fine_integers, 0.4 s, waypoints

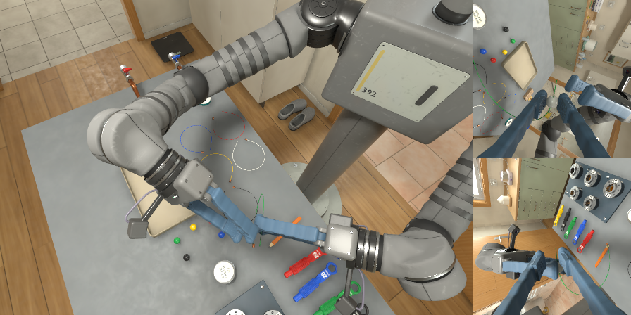R 575 -146 351, -1 82 -58, 18 -57 -80, 22. L 537 -119 321, 19 -90 -39, 25 -34 91, 19. Camera 664 -120 815, -40 -22 -89, -52 86 3
57506,-14617,35135,-21763,-2028,-974,2200,53729,-11895,32105,19383,3801,243,1861

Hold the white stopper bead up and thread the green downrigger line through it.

57279,-11348,31771,-21358,-1618,833,2200,53689,-11886,32130,19371,3791,238,1609
